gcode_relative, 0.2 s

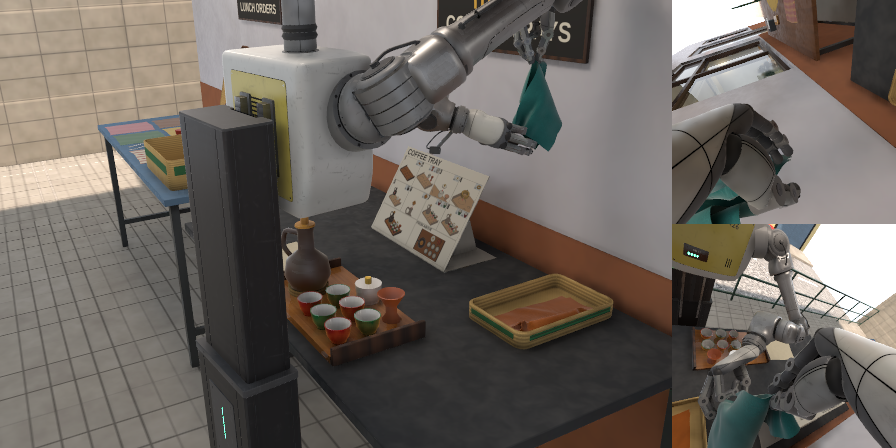R 645 -37 624, 1 0 -100, -65 76 -1, 0, tips 17 40 136, 27 53 135, 8 54 136, -11 47 60. L 620 -41 425, 93 -11 -34, 12 99 0, 34, tips 15 -26 134, 26 -76 135, 7 -76 135, -11 -43 71. Base. Camera -575 -1086 828, 50 79 -36, 83 -55 -4

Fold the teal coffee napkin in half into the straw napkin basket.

T2 G91 G1 X-9.2 Y-0.8 Z-1.0 A0.0 B0.0 C0.0 S34.1
